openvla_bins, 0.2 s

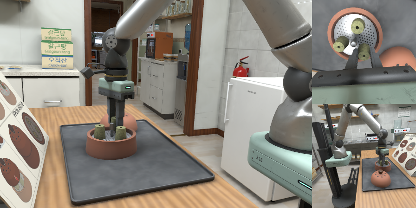R -117 49 754, -4 97 22, -69 -19 70, 28. Camera 298, 5 -97 -22

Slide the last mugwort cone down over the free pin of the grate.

128 134 130 128 128 128 57
